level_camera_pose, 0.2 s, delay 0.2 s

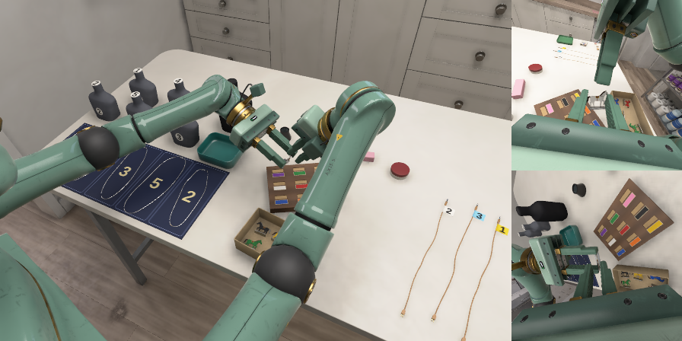R 53 533 529, -47 80 36, 68 59 -43, 14. L 31 560 549, 70 40 -60, -64 -2 -77, 32. Camera 705, -5 74 67, 100 6 0
R513633382453580536568559457014 L508640387570540440436498423032

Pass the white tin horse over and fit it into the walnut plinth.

R513635383 L508640387570540440436498424028
